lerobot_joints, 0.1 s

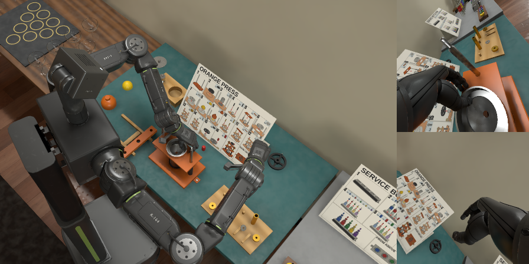R joints 67 83 -61 107 107 -36 -20, 543 -319 378, 34 24 -91, 75 52 42, 19, tips 12 18 104, 13 61 105, 5 36 62, -8 33 56, -18 33 50. L joints 85 15 -115 110 38 -51 74, 416 -78 141, -3 1 -100, -70 71 3, 21, tips 13 -22 104, 21 -55 105, 5 -56 105, -8 -35 51, -18 -33 46. Torso joints 801. Base. Camera -42 -756 1622, 31 42 -85, 84 -54 5
{"right_j1.pos": 66.7, "right_j2.pos": 83.3, "right_j3.pos": -61.5, "right_j4.pos": 107.2, "right_j5.pos": 106.9, "right_j6.pos": -35.5, "right_j7.pos": -20.3, "right_grip.pos": 23, "right_thumb_x.pos": 12.4, "right_thumb_y.pos": 17.5, "right_thumb_z.pos": 104.1, "right_index_x.pos": 12.7, "right_index_y.pos": 61.5, "right_index_z.pos": 105.4, "right_middle_x.pos": 5.0, "right_middle_y.pos": 36.3, "right_middle_z.pos": 62.2, "right_ring_x.pos": -8.4, "right_ring_y.pos": 33.4, "right_ring_z.pos": 55.6, "right_little_x.pos": -18.0, "right_little_y.pos": 32.9, "right_little_z.pos": 50.0, "left_j1.pos": 84.6, "left_j2.pos": 14.7, "left_j3.pos": -114.8, "left_j4.pos": 110.0, "left_j5.pos": 38.4, "left_j6.pos": -50.8, "left_j7.pos": 73.7, "left_grip.pos": 26, "left_thumb_x.pos": 13.1, "left_thumb_y.pos": -22.0, "left_thumb_z.pos": 104.3, "left_index_x.pos": 20.6, "left_index_y.pos": -55.1, "left_index_z.pos": 105.1, "left_middle_x.pos": 5.4, "left_middle_y.pos": -55.8, "left_middle_z.pos": 105.2, "left_ring_x.pos": -8.4, "left_ring_y.pos": -34.7, "left_ring_z.pos": 50.9, "left_little_x.pos": -18.1, "left_little_y.pos": -33.3, "left_little_z.pos": 45.8, "t1.pos": 800.6, "forward.pos": 0.0, "left.pos": 0.0, "turn_left.pos": 0.0}

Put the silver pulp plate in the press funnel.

{"right_j1.pos": 66.7, "right_j2.pos": 83.3, "right_j3.pos": -61.5, "right_j4.pos": 107.2, "right_j5.pos": 106.9, "right_j6.pos": -35.5, "right_j7.pos": -20.3, "right_grip.pos": 23, "right_thumb_x.pos": 12.5, "right_thumb_y.pos": 17.4, "right_thumb_z.pos": 104.2, "right_index_x.pos": 12.7, "right_index_y.pos": 61.2, "right_index_z.pos": 105.3, "right_middle_x.pos": 4.9, "right_middle_y.pos": 36.6, "right_middle_z.pos": 61.8, "right_ring_x.pos": -8.5, "right_ring_y.pos": 33.4, "right_ring_z.pos": 55.0, "right_little_x.pos": -17.8, "right_little_y.pos": 32.9, "right_little_z.pos": 50.1, "left_j1.pos": 85.3, "left_j2.pos": 14.8, "left_j3.pos": -114.4, "left_j4.pos": 110.4, "left_j5.pos": 39.3, "left_j6.pos": -51.2, "left_j7.pos": 73.5, "left_grip.pos": 29, "left_thumb_x.pos": 13.1, "left_thumb_y.pos": -20.1, "left_thumb_z.pos": 104.3, "left_index_x.pos": 20.0, "left_index_y.pos": -58.8, "left_index_z.pos": 105.1, "left_middle_x.pos": 5.4, "left_middle_y.pos": -58.6, "left_middle_z.pos": 105.2, "left_ring_x.pos": -8.4, "left_ring_y.pos": -33.4, "left_ring_z.pos": 53.6, "left_little_x.pos": -18.2, "left_little_y.pos": -33.4, "left_little_z.pos": 46.9, "t1.pos": 800.6, "forward.pos": 0.2, "left.pos": 0.2, "turn_left.pos": 0.0}
